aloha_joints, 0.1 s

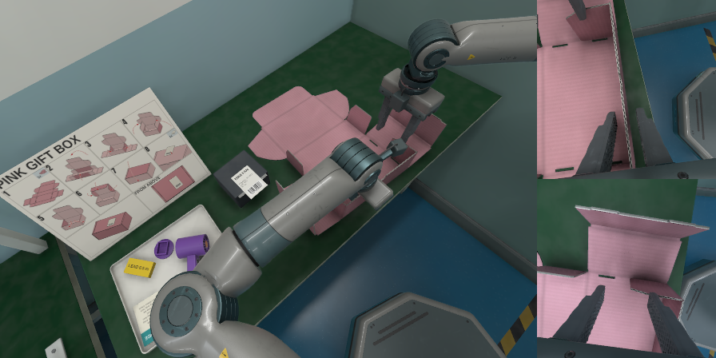R joints 95 25 -93 86 -85 90 -40, 665 -118 845, -1 0 -100, -98 -18 1, 64. L joints 84 34 -85 114 87 -71 -1, 554 34 817, 6 -37 -93, -98 -17 1, 30. Torso joints 560. Base. Camera 373 322 1441, 48 -11 -87, -42 -90 -12
[1.473, 0.601, -1.490, 1.991, 1.515, -1.240, -0.012, 0.23, 1.656, 0.445, -1.625, 1.506, -1.491, 1.565, -0.690, 0.50, 0.560, 0.000, 0.000, 0.000]

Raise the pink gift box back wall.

[1.499, 0.606, -1.479, 1.994, 1.542, -1.265, 0.029, 0.23, 1.651, 0.447, -1.627, 1.512, -1.502, 1.550, -0.685, 0.50, 0.560, 0.000, 0.000, 0.000]
